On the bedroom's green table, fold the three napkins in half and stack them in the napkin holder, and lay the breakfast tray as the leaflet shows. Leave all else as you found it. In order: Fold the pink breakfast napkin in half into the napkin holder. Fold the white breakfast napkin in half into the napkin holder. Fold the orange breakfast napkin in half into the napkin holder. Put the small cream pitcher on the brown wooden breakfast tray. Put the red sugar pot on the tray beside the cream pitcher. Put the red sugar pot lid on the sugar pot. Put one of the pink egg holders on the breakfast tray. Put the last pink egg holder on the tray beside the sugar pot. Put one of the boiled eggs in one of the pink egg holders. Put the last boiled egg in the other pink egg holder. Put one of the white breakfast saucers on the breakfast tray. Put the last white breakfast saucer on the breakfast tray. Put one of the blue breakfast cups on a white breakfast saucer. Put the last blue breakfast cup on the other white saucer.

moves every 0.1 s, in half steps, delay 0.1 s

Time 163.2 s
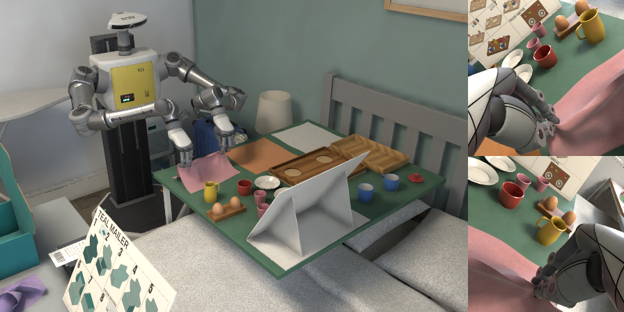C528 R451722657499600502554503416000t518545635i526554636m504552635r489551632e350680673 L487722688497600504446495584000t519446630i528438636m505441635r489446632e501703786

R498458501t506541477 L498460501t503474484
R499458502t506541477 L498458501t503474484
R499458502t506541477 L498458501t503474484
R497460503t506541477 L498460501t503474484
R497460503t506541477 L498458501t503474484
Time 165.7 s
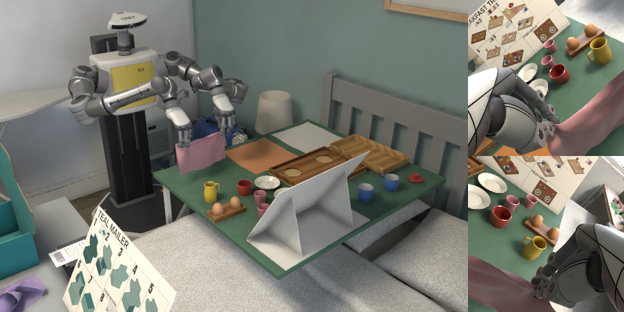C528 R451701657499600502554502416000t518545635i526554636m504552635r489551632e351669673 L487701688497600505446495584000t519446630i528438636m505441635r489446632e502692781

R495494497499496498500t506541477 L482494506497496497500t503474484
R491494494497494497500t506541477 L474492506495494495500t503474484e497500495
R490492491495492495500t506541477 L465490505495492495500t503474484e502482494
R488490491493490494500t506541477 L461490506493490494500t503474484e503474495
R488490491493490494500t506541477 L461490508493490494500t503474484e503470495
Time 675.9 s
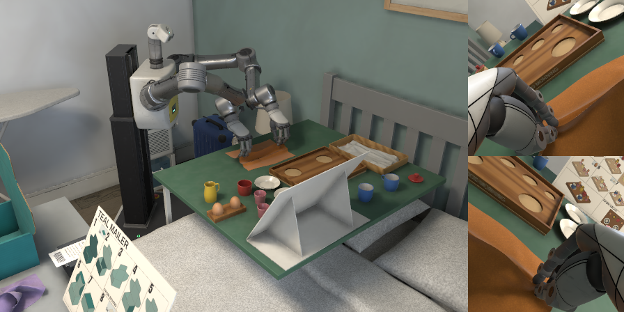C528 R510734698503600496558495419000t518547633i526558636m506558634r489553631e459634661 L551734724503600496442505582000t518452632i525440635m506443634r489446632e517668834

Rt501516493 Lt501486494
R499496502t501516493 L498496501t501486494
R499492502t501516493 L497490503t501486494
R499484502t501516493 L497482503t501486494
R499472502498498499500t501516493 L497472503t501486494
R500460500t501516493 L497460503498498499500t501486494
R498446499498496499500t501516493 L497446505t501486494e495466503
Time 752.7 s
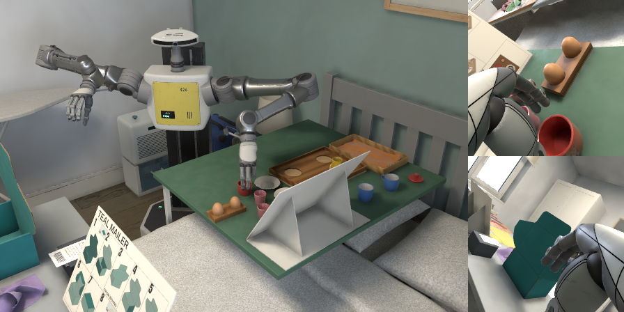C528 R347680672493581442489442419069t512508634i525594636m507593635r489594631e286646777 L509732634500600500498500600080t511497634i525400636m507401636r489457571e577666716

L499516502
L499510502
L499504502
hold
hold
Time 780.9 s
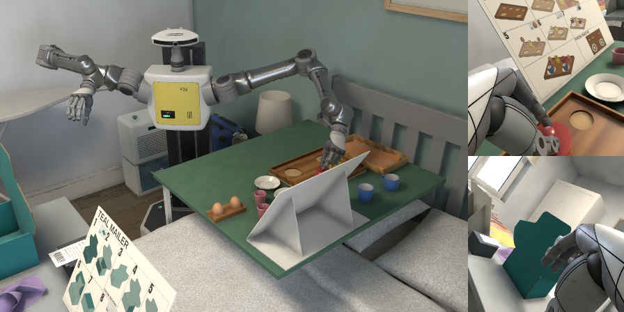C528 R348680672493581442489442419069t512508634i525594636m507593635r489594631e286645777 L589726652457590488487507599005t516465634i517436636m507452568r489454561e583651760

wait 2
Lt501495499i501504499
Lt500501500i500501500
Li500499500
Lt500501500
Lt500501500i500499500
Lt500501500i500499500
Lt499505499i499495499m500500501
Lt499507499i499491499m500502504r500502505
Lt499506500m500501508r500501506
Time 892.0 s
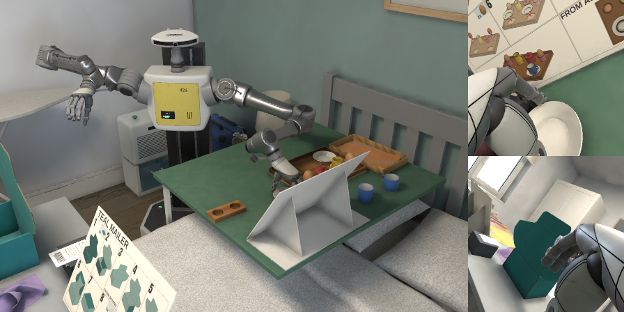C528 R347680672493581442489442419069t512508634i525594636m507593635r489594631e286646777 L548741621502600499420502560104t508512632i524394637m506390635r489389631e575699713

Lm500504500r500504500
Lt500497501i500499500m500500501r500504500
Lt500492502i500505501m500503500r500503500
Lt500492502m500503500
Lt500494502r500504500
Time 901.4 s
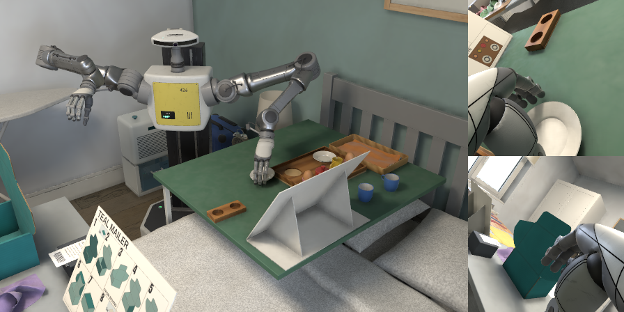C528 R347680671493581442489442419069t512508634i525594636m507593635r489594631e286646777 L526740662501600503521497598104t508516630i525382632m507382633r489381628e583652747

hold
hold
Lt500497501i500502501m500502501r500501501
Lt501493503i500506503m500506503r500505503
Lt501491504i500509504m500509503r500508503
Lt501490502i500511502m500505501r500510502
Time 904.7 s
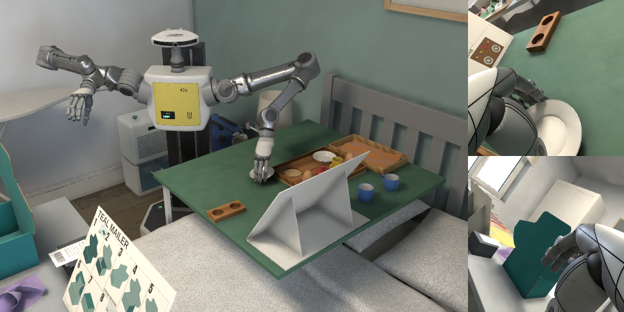C528 R347680672493581442489442419069t512508634i525594636m507593635r489594631e286646777 L526738662501600503521497598098t509508634i525393635m507393635r489395631e582651748

L501496502t500496501
Lt500496501
L499498502
hold
L499494502499498502500
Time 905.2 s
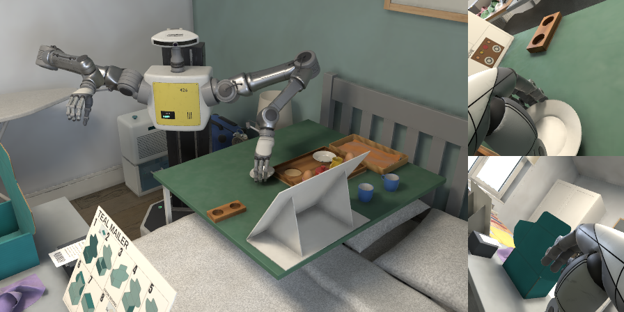C528 R347680672493581442489442419069t512508634i525594636m507593635r489594631e286646777 L526738662501600503521497598098t509508634i525393635m506393635r489395631e582651748

L499488502
L499480502499498504500
L503474503498496506500
L513470505496494507500
L525472509496494509500
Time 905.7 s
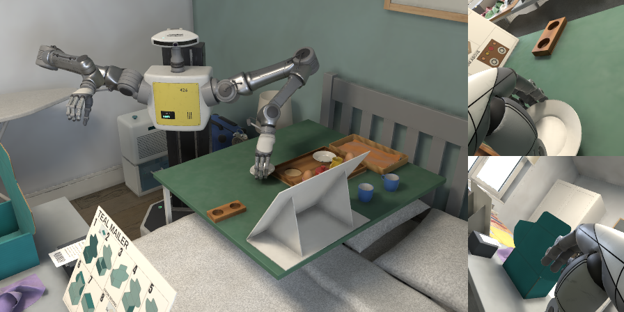C528 R347680671493581442489442419069t512508634i525594636m507593635r489594631e286646777 L527733662496600502518499598098t509508634i525393635m506393635r489395631e580645752

L535480509496494509500
L543488511498494508500
L546494512498494506500
L546498512498496506500
L544500512498496506500
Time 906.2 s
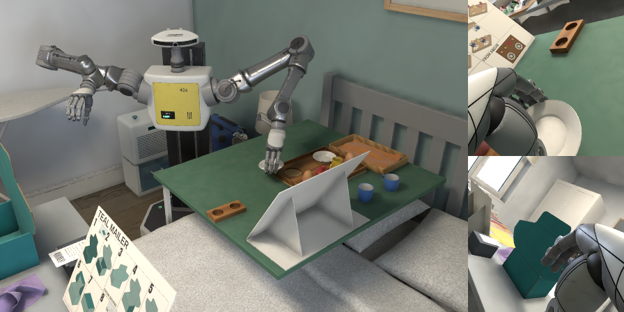C528 R347680672493581442489442419069t512508634i525594636m507593635r489594631e286646777 L537730664489599499513502599098t509508634i525393635m506393635r489395631e575635760

L546500512499496504500
L544500512499496504500
L544502512
L543504511
L544504512
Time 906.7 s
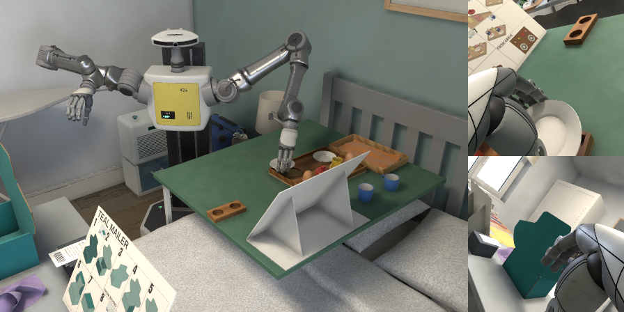C528 R347680672493581442489442419069t512508634i525594636m507593635r489594631e286646777 L549731667486599498511504599098t509508634i525393635m506393635r489395631e573631763

L544504512
L543506511
L529510508
L515516504t499496501i500504501m500501500r499500500
L507516504
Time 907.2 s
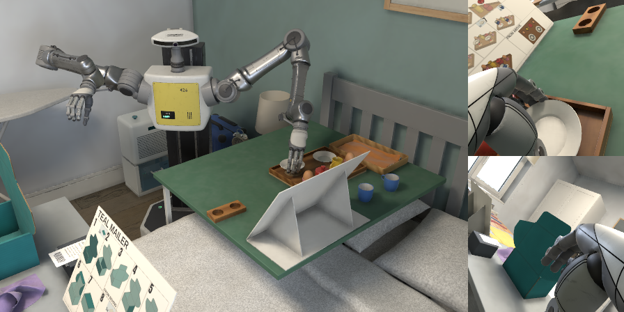C528 R347680672493581442489442419069t512508634i525594636m507593635r489594631e286646777 L558734668486599498511503599098t509508634i525394635m506393635r489395631e572631763

L503510503
L499502502498500499500
hold
hold
hold
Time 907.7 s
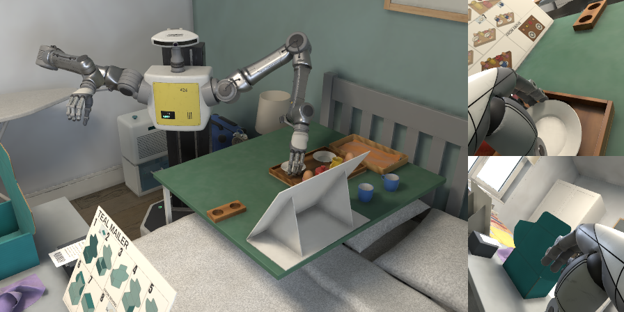C528 R347680672493581442489442419069t512508634i525594636m507593635r489594631e286646777 L559736668487599497511504599098t509508634i525394636m506393635r488395631e574633764

L499500502
L501502502
L501504502
L499504502
L499504502
L499504502
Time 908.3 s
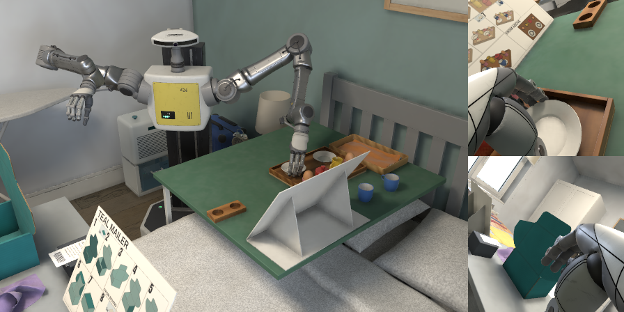C528 R347680672493581442489442419069t512508634i525594636m507593635r489594631e286646777 L559737669487599497510504599098t509508634i525394636m506393635r488395631e575635764

L498504501
hold
L499498504
hold
hold
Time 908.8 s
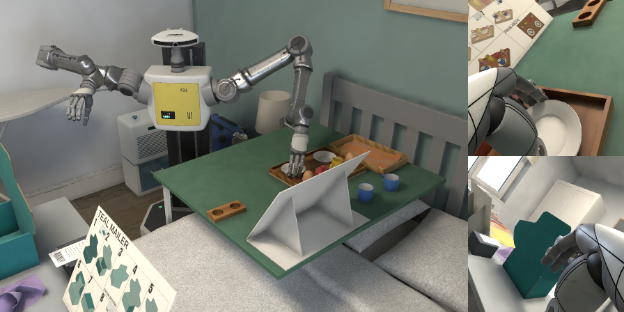C528 R347680672493581442489442419069t512508634i525594636m507593635r489594631e286646777 L559738669487599497511504599098t509508634i525394636m506393635r488395631e576636764

Lt500498500i500502500
Lt500501500i500501500
Li500499500m500499500r500499500
hold
Lt500501500i500498500m500498500r500498500
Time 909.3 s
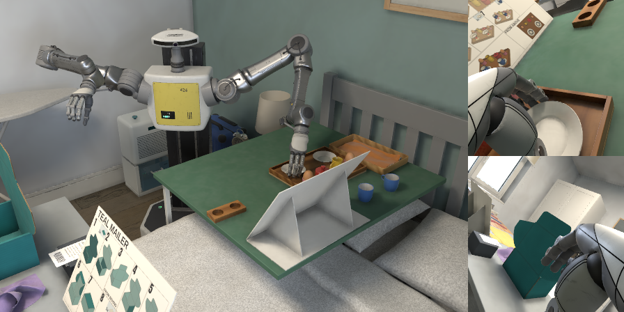C528 R347680672493581442489442419069t512508634i525594636m507593635r489594631e286646777 L559738669487599497511504599100t509509633i525393636m506393635r488395631e576636764

Lt500502499i500498500m500498500r500498500
Lt500503498i500497500m500497500r500496500
Lt500503498i500494498m500492498r500493500
Lm500492498r500492499
Lt500500501m500496499
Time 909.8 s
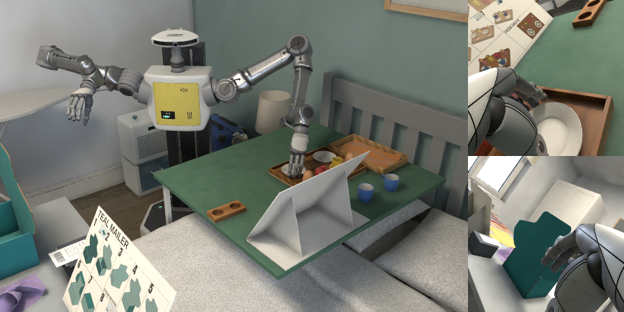C528 R347680672493581442489442419069t512508634i525594636m507593635r489594631e286646777 L559738669487599497511504599104t508513631i525389635m506385634r488387631e576636764

Lt500499501
hold
Lm500501500
hold
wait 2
L499494502
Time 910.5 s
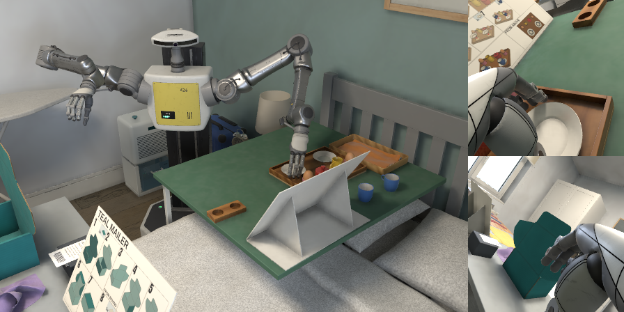C528 R347680672493581442489442419069t512508634i525594636m507593635r489594631e286646777 L559738669487599497511504599104t508512632i525390636m506385634r488384631e576636764

L499486502
L499472502
L499460502
L505446503501496496500
L512438503502490492500
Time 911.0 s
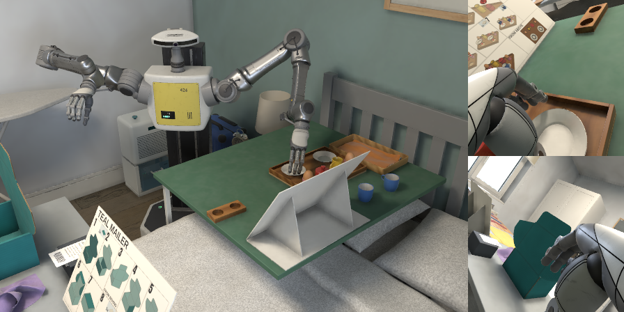C528 R348680671493581442489442419069t512508634i525594636m507593635r489594631e286646777 L560730669488599497509504599104t508512632i525390636m506385634r488384631e569626763

L515434504503486490500
L521436506503484488500
L520446503503486488500
L514456502503490490500
L510468501502492492500e472478497
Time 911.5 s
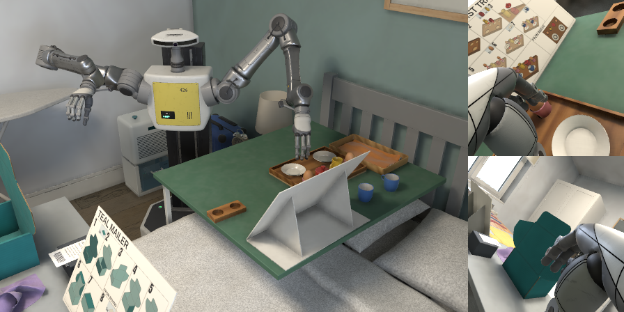C528 R347680672493581442489442419069t512508634i525594636m507593635r489594631e286646777 L565715669498600499497501600104t508512632i525390636m506385634r488384631e553610762

L508482502e495496505
L505494505501498498500e503502505
Le502502501
hold
L499498502
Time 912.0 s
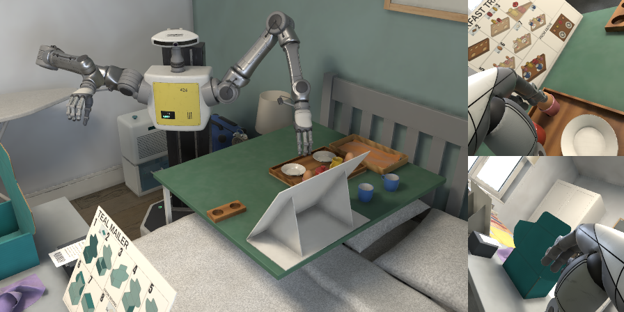C528 R347680672493581442489442419069t512508634i525594636m507593635r489594631e286646777 L566713669500600500495500600104t508512632i525390636m506385634r488384631e552609763

hold
Lr500501500
Lt500499501i500496499m500501501r499522500
Li501497499m500502501r499556486
Lt500498501r501567454
Li501500500r502543445
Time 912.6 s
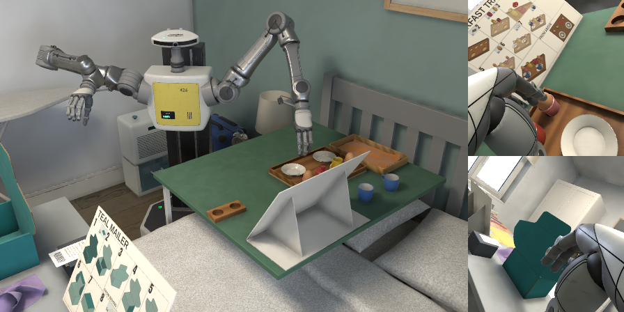C528 R347680672493581442489442419069t512508634i525594636m507593635r489594631e286646777 L566712669500600500495500600104t509512632i525387635m506386635r487429624e552609763

Lr502514459
Lr500499486
Lr500500495
hold
L509496496498498499500
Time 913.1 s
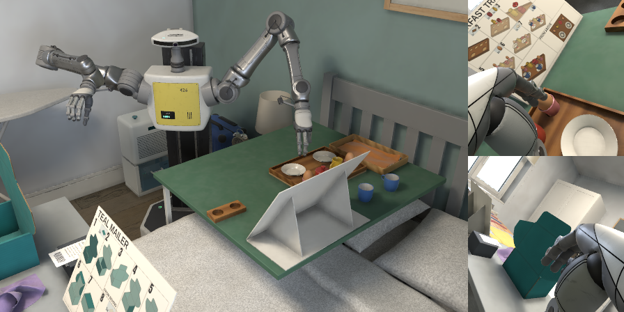C528 R347680672493581442489442419069t512508634i525594636m507593635r489594631e286646777 L566712669500600500495500600104t509511633i526387635m506386635r489456573e552609763

L532486480493494496500
L565474459484490492500
L598462441477482486500
L630452429474474483500
L657444423470466482500e566566494
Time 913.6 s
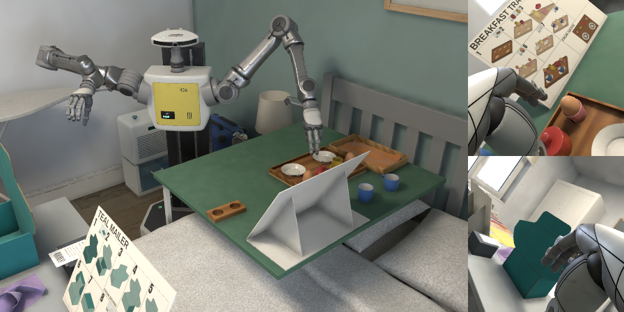C528 R347680672493581442489442419069t512508634i525594636m507593635r489594631e286646777 L583706659508599488485513598104t509510633i526387635m506387635r489456571e560616763

L676440426468460479500e576586493
L688446438472452482500e579598483
L693456451474446487500e574608470
L685476466481442493500e566614453
L665500479487440501500e554614438
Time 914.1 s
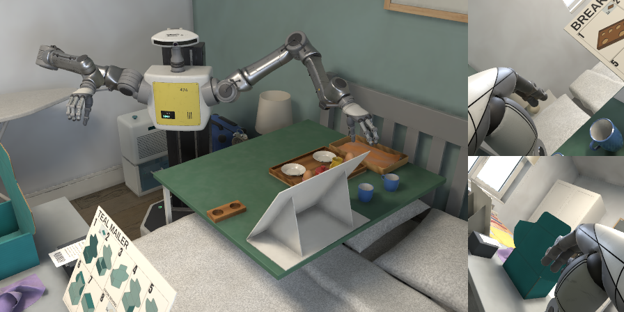C528 R348680672493581442489442419069t512508634i525594636m507593635r489594631e286646777 L632693642528592473451538579104t509510633i526387635m506387635r489456571e578641756

L637522489496442507500
L603544494502446515500
L567562497507452522500e509588411
L534570497512460526500e495570410
L504568493514470526500e489562414
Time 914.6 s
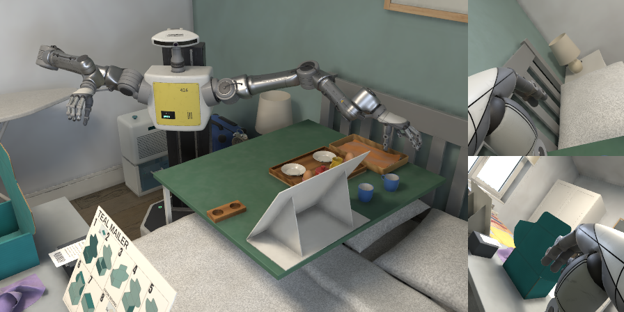C528 R348680671493581442489442419069t512508634i525594636m507593635r489594631e286646777 L661705639522597487416526547104t509510633i526387635m506387635r489456571e583665734

L486562490514478526500e483552423
L477552492512484524500
L473538491509488519500
L479522494507494512500
L486508498
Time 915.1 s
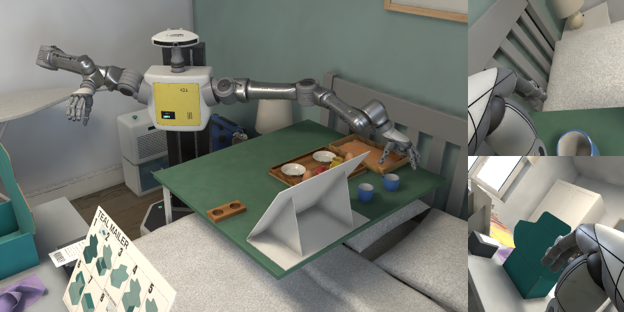C528 R348680671493581442489442419069t512508634i525594636m507593635r489594631e286646777 L656719637501600499406502533104t509510633i526387635m506387635r489456571e580674719

hold
L497498503500498500500
hold
L498498501500500500500
hold
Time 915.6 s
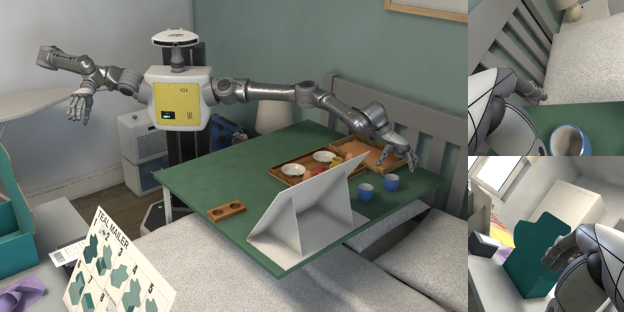C528 R348680672493581442489442419069t512508634i525594636m507593635r489594631e286646777 L655720637500600500405500532104t509510633i526387635m506387635r489456571e579674719

Lt500497501i500503501m500503501
L498498501t501494501i500507501m500507501
L498502501t501491500i500510500m500509500
L498508501t502490500i500510500m500510500
L497514503t502491500i500508500m501510500
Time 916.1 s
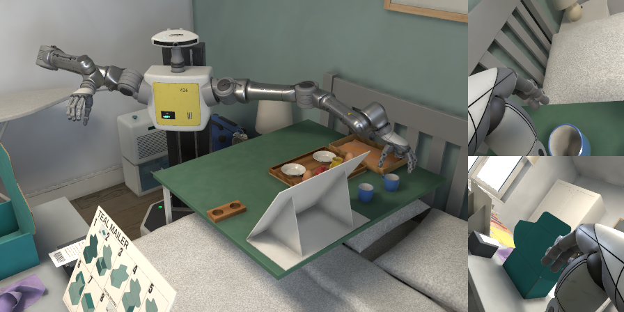C528 R348680671493581442489442419069t512508634i525594636m507593635r489594631e286646777 L655721637500600500405500533087t510501634i526398635m506396635r489456571e579674719

L497520503t500496500i500502500m500503500r500500499
L497522503500502500500t500499500r501500500
L495526503t500499500i500502500m500502500r501500500
L497526503t500496500i500501500r500501500
L498524501t500499500m500501500r499500500
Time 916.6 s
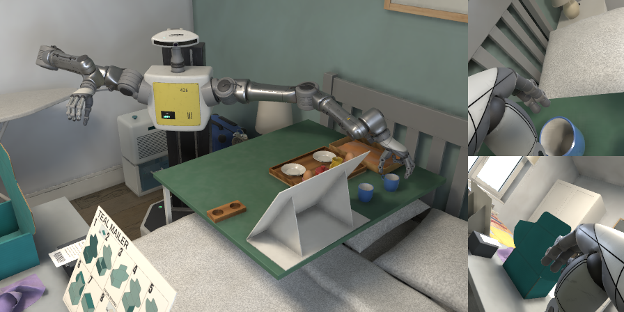C528 R348680672493581442489442419069t512508634i525594636m507593635r489594631e286646777 L655728637500600500406500534077t511495634i526403636m507402635r490457571e580677720

L498524501t500499500m500501500
L497520503t500501500i500501500
L499516504
L499510504
L498504501
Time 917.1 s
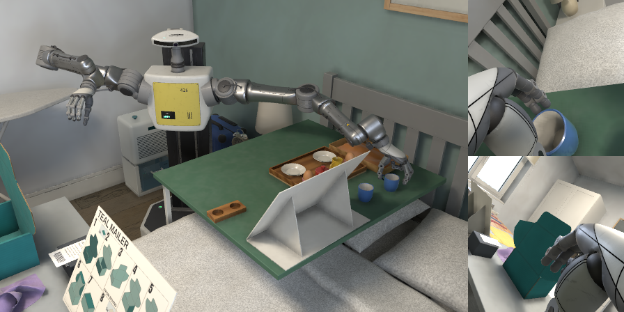C528 R348680672493581442489442419069t512508634i525594636m507593635r489594631e286646777 L654734637500600500406500534075t511495634i526403636m507403635r489457571e580679720

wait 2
Lt500499500i500501500m500502500
Lt501495500i500504500m500505500
Li500504500m500505500
Lt501496500i500504500m500505500
Lt501496500i500504500m500505500
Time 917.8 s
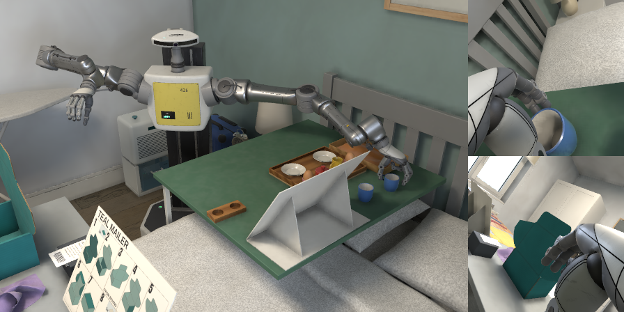C528 R348680671493581442489442419069t512508634i525594636m507593635r489594631e286646777 L654734637500600500406500533067t512491634i526407636m507408635r489457571e580679720

Lt501496500i500504500m500505500
Lt501496500i500505500m500505500
Lt501496500i500505500m500505500
Lt500501500i500505500m500505500
Lt500501500i500505500m500505500
